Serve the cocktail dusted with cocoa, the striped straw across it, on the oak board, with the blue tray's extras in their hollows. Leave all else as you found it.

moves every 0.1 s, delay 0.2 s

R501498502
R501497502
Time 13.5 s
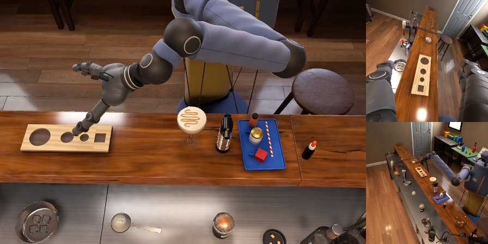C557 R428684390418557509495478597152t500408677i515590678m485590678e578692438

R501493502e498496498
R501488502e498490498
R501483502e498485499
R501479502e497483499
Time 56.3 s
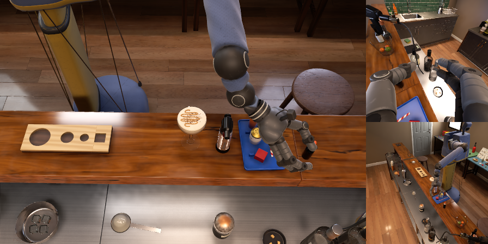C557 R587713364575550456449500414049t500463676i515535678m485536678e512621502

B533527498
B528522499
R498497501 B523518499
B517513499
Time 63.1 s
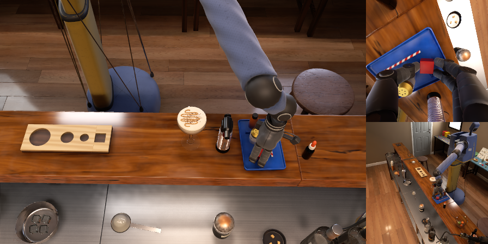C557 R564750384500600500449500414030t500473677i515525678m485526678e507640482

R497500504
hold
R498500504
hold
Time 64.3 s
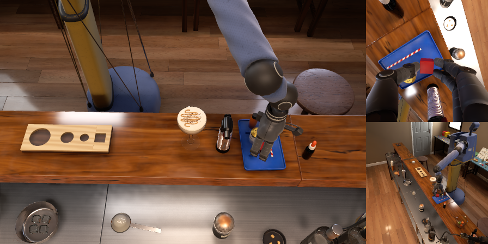C557 R563736384504600498447500415030t500473677i515525678m485526678e508631486

R477450495489507484500e508461533
R473455493487508484500e507466533
R467456492485510482500
R461457494483512481500
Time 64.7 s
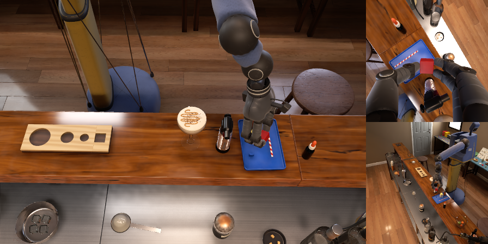C557 R555713382524595482439501421030t500473677i515525678m485526678e513608502

R451460497482514482500
R444466501482515484500e504479532
R439476506484515487500e503485525
R436486509487514491500e504492518
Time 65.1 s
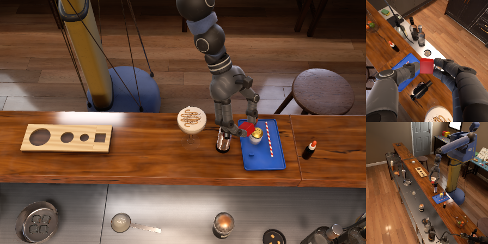C557 R537696378542578454426501433030t500473677i515525678m485526678e515592520

R435495511492514495500e504498511
R435502512496513498500e504501506
R437507514499512500500e502502501
R437510516501512501500e501503497
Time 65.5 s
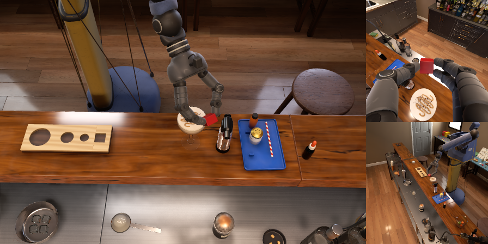C557 R510691382539564433414501450030t500473677i515525678m485526678e515585530

R437512516504512502500e499503493
R438514516508512504500e497503489
R439516514511512504500e494503483
R439518513514512505500e489503476
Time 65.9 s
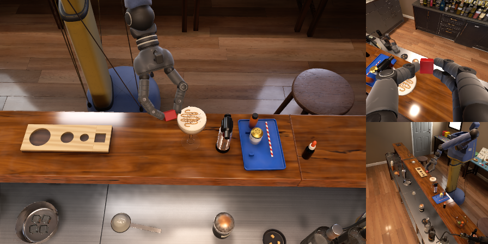C557 R483696389526566430406500465030t500473677i515525678m485526678e515584530

R439521511519512505500
R440523509523512505500
R440525507526512505500
R442528506529512504500e464509442
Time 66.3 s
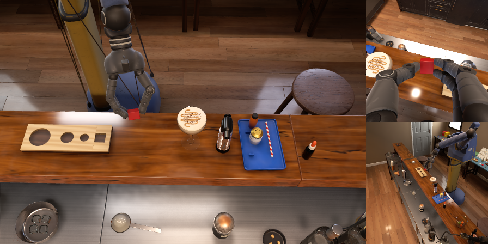C557 R457705396511582443402501482030t500473677i515525678m485526678e509583522

R446531505531511503500e454511435
R451533503530510502500
R463535502523507501500
R476535502515504500500
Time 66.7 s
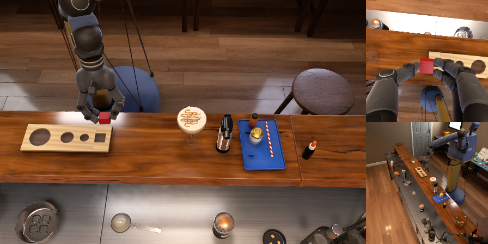C557 R433718399501598480400501500030t500473677i515525678m485526678e494585501

R489527503508502500500
R496518503
R499508502
hold
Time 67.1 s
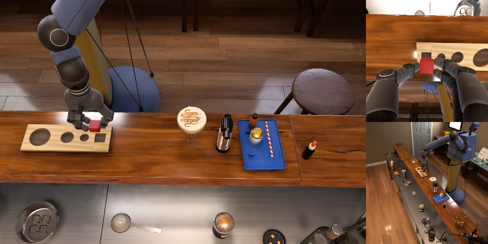C557 R425733400500600500400500505030t500473677i515525678m485526678e482593483

hold
hold
hold
hold
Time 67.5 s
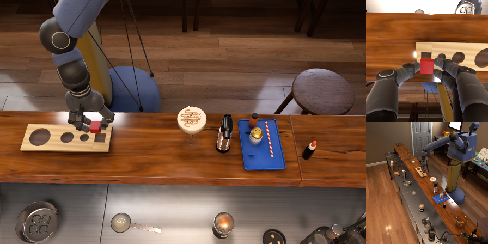C557 R425734400500600500400500505030t500473677i515525678m485526678e481594482

R500498501
R500498500
hold
hold
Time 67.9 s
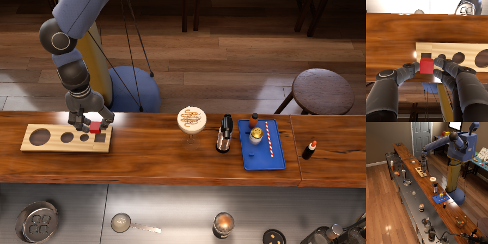C557 R425734400500600500400500505030t500473677i515525678m485526678e481594482

hold
hold
hold
hold
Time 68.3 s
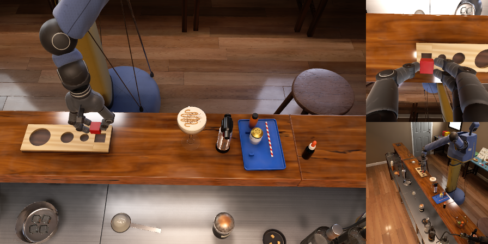C557 R425734400500600500400500505030t500473677i515525678m485526678e481595482

R500506500500499500500
R500513499500498501500
R499518499
R499517500e495511489
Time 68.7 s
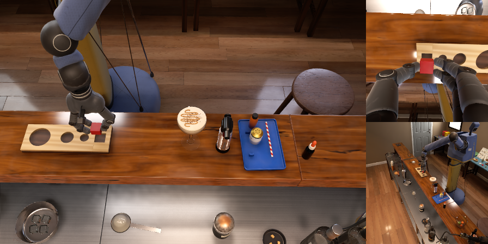C557 R426736399500600500400500504030t500473677i515525678m485526678e481595481

R498510501
R498502502
hold
hold
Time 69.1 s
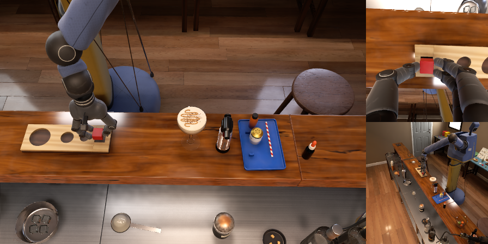C557 R425742399499600500400499504030t500473677i515525678m485526678e481599479

hold
hold
hold
hold
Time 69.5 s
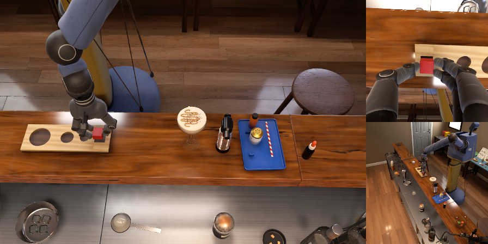C557 R426742399499600500400499504030t500473677i515525678m485526678e481599479

hold
R498500502500500499500
R498503501
R498505501
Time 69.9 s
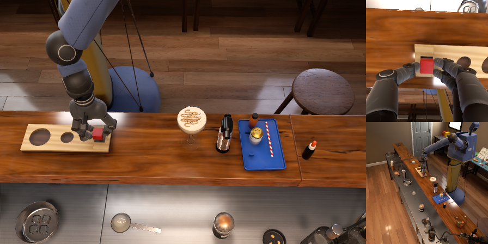C557 R426742399499600500400499504030t500473677i515525678m485526678e481599479

R499504501
R499503501
R498502501
R498502501
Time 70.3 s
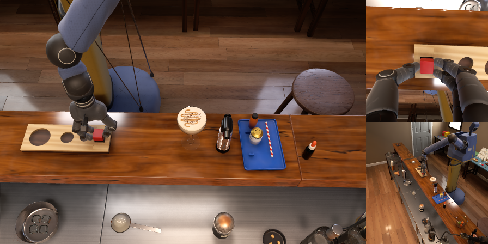C557 R425745399500600500400500504030t500473677i515525678m485526678e481600478

R498502501
R499502501
R499503501
R498503501
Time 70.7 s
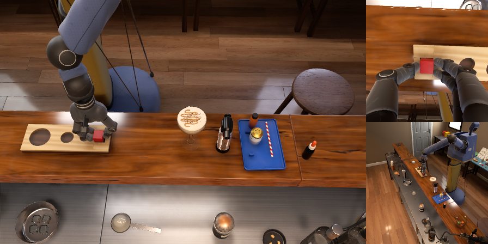C557 R425746399500600500400500504030t500473677i515525678m485526678e480601477

R499498501
hold
hold
hold
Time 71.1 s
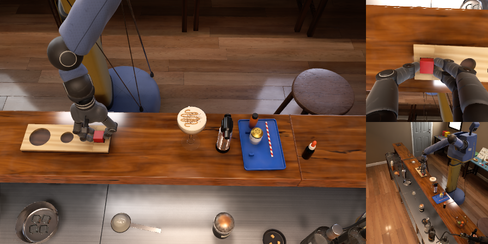C557 R426747399500600500400500504030t500473677i515525678m485526678e480601477

hold
hold
R498494502
R498490502
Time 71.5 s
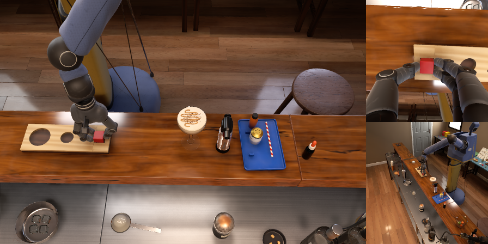C557 R426747399500600500400500504030t500473677i515525678m485526678e481601477

R498489501
R499490501
R499493501
hold
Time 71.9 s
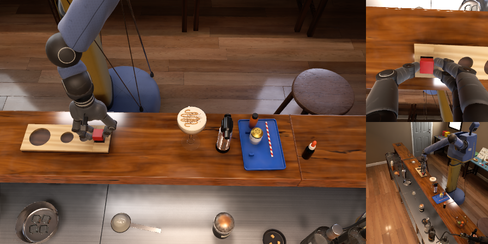C557 R425744399500600500400500504030t500473677i515525678m485526678e481600478

hold
hold
hold
hold
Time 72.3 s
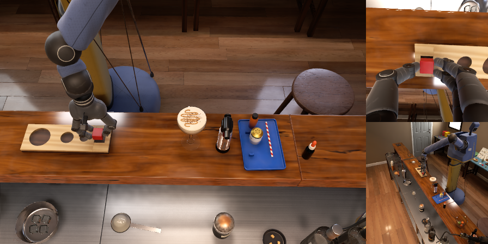C557 R425743399500600500400500504030t500473677i515525678m485526678e481599479

hold
hold
hold
R498501500500501498500
